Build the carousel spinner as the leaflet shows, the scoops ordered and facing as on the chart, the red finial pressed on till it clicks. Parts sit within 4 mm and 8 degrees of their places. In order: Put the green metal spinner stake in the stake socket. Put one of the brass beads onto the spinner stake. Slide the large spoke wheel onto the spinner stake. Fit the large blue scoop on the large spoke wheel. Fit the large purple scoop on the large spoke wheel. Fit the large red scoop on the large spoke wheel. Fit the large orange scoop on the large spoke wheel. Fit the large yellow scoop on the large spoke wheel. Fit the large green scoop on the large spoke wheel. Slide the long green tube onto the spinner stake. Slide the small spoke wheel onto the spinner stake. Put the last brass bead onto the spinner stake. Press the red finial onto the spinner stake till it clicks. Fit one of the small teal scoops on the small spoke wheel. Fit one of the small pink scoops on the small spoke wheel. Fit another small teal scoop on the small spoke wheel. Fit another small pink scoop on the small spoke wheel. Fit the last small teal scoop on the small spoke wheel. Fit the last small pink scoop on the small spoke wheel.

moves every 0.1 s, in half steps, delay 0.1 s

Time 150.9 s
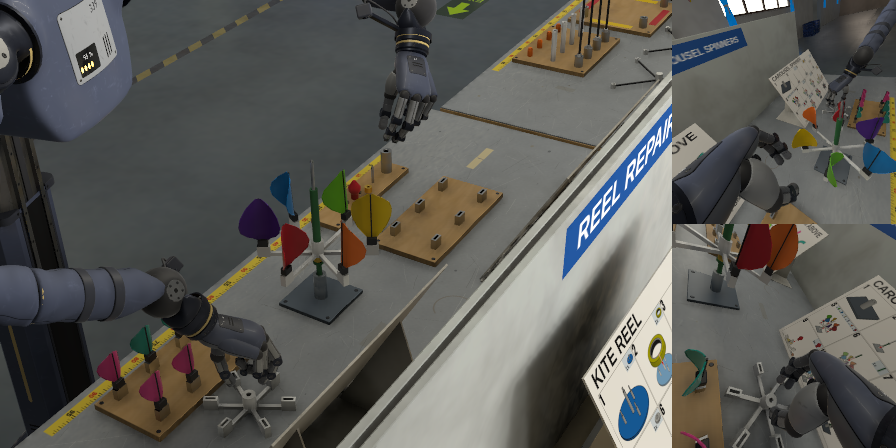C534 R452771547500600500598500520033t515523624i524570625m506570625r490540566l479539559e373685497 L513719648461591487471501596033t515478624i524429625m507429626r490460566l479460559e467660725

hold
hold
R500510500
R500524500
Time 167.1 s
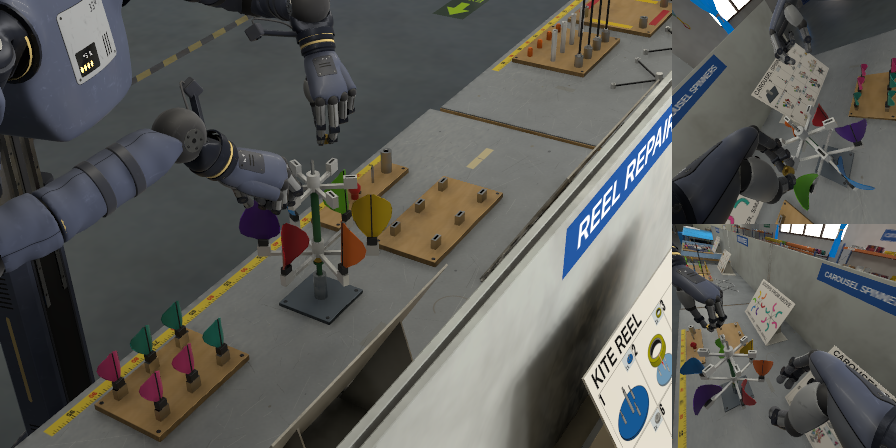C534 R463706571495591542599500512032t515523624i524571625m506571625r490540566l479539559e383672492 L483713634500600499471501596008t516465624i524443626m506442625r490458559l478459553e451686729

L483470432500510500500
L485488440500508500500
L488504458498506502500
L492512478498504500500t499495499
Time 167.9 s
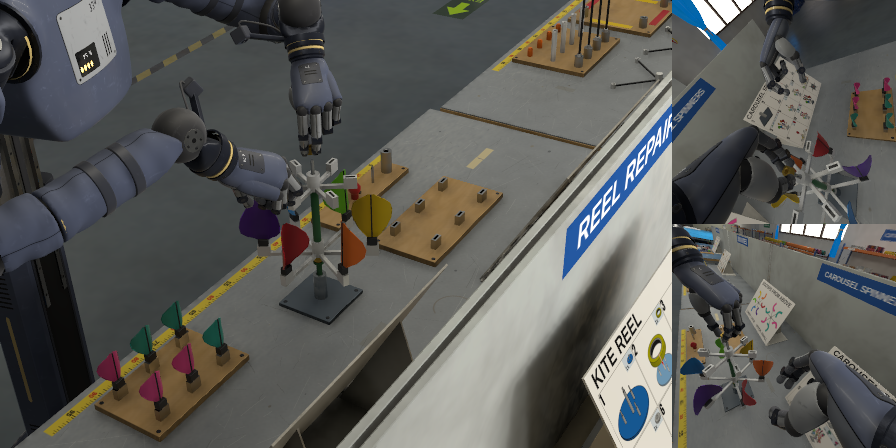C534 R463706571495591542599500512032t515523624i524571625m506571625r490540566l479539559e383672492 L478708616500600499480501598008t515465625i524443625m506442625r490458559l478459553e461691712

L502504500
L502506500502500498500
L502510500502500496500
L502512498500500496500
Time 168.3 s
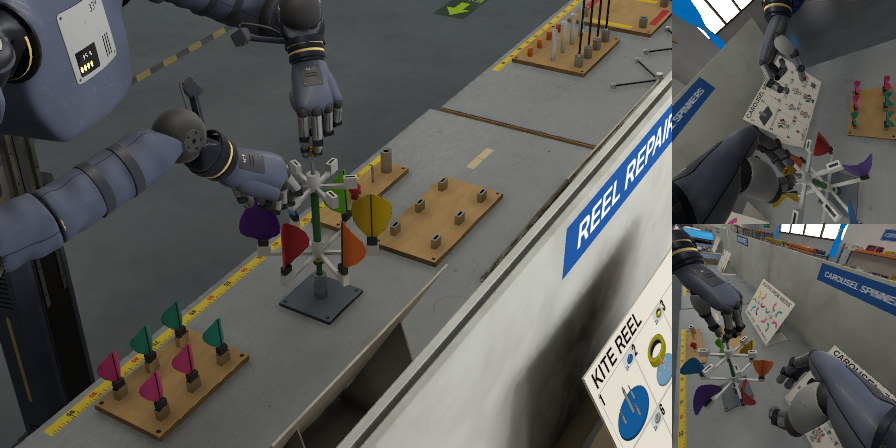C534 R463706571495591542599500512032t515523624i524571625m506571625r490540566l479539559e383672492 L479709616501600500480500598008t515465625i524443625m506442625r490458559l478459553e461692712

L502514500t501494498
L500516500
L500526500
L500534500
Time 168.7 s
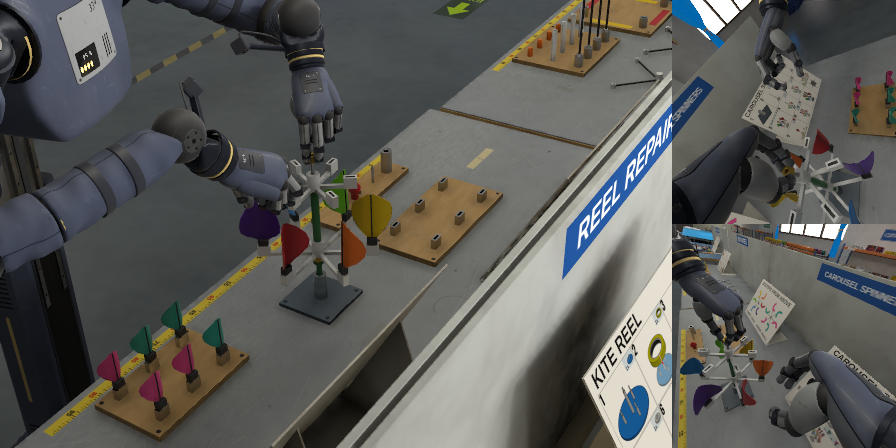C534 R463706571495591542599500512032t515523624i524571625m506571625r490540566l479539559e383672492 L479713616503600500480501598008t515465624i524443625m506442625r490458559l478459553e460693712

L500530500
L500518500
hold
hold
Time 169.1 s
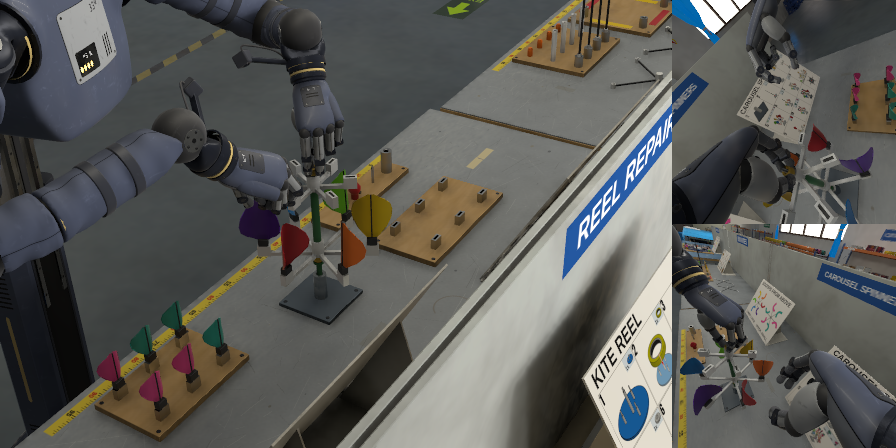C534 R463706571495591542599500512032t515523624i524571625m506571625r490540566l479539559e383672492 L479718616502600500480501598008t515465624i524443625m506442625r490458559l478459553e458695713

hold
Lt500497499i500502499m500502499
Lt500499500i500501500m500501500
Lt500501500i500498500m500498500
Lt500503500i500497500m500497500
Lt500504500i500496500m500496500
Lt500508500i500491500m500492500r500500502l500500501
Lt500507500i500491500m500492500l500500502
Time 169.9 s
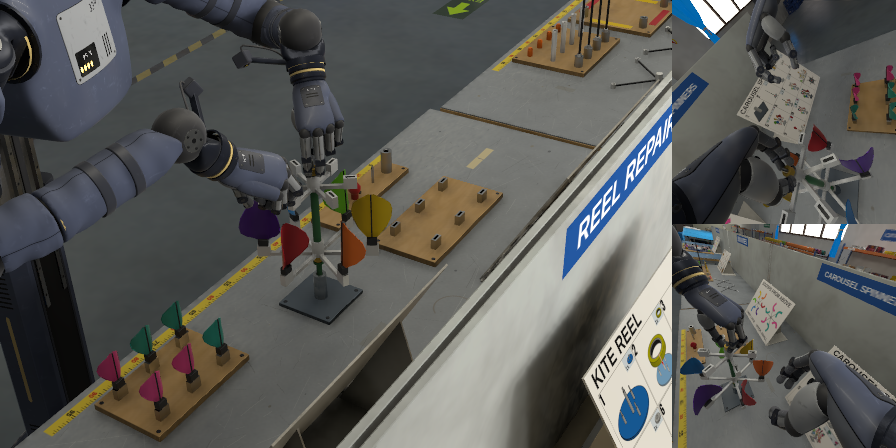C534 R463706571495591542599500512032t515523624i524571625m506571625r490540566l479539559e383672492 L479718616502600500480501598014t515468624i524440625m506439625r490458559l478459553e457695713

Lr500500503
Ll500500502
Lr500500502
L500496500r500500502l500500502
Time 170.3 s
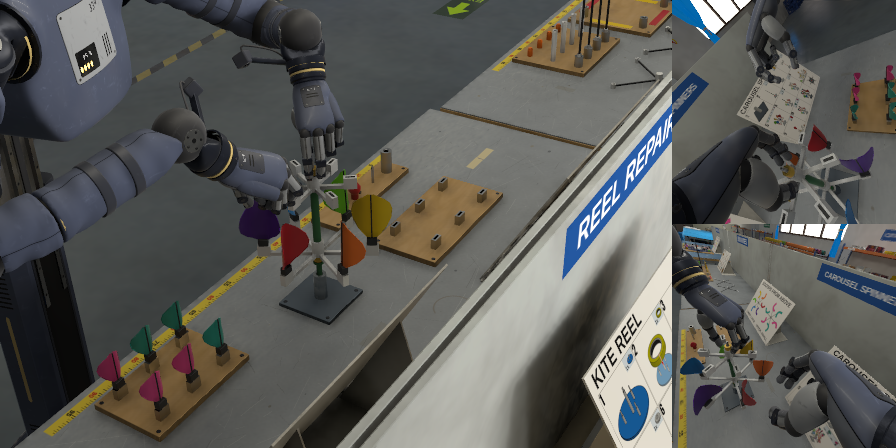C534 R463706571495591542599500512032t515523624i524571625m506571625r490540566l479539559e383672492 L479718616502600500480501598029t515475624i524431625m506431625r490458562l478460556e457695713

L500490500r500500502
L502480500t500504500i500497500m500497500
L504470502500498500500r500501501l501500501
L516470510500492500500
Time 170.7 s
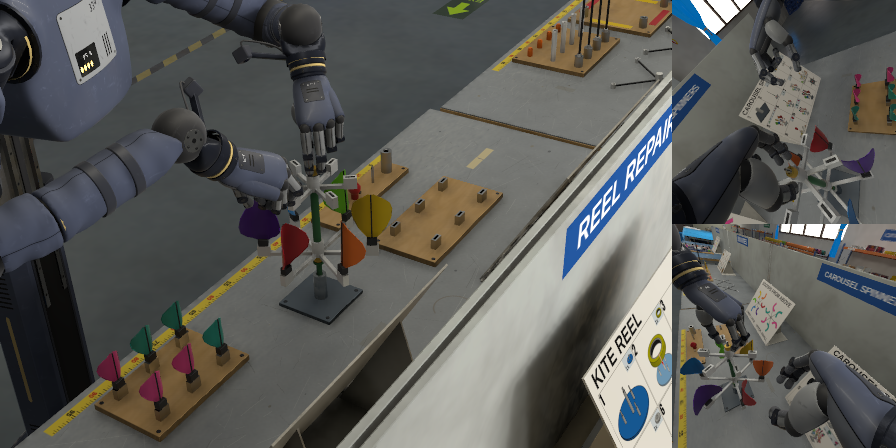C534 R463706571495591542599500512032t515523624i524571625m506571625r490540566l479539559e383672492 L480715616503600500480501598032t515477624i524429625m506429625r490458564l478460558e458694713

L536482524500486500500m500499500r500501501
L548502541500478500500l500501501
L551524559500472500500r500501501
L547542573500468500500
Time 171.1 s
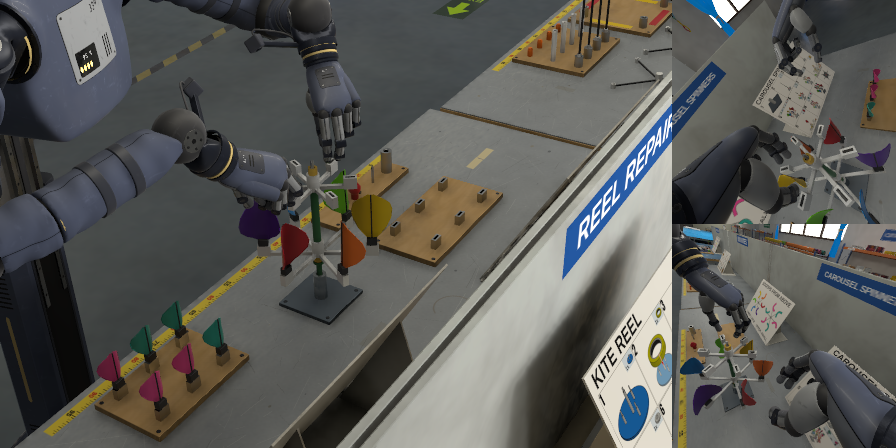C534 R463706571495591542599500512032t515523624i524571625m506571625r490540566l479539559e383672492 L487713622503600500468501595036t515479624i524428625m506428625r490459565l478460559e459691716

L539548582500468500500l501501501
L531550582500468500500
L525550578500470500500
L523554578500470500500
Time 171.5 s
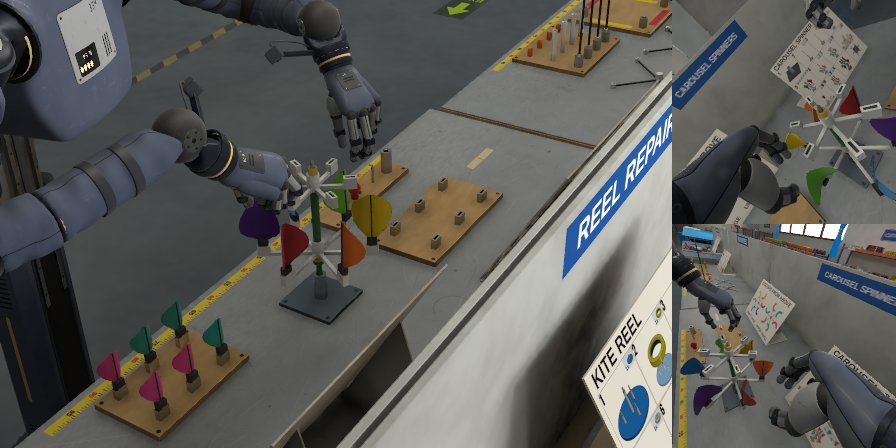C534 R463706571495591542599500512032t515523624i524571625m506571625r490540566l479539559e383672492 L496723639502600500446501584036t515479624i524428625m506428625r490460566l479461560e449689729

L521556584500468500500
L517558588500466502500
L513560588500466502500
L511562588500466500500
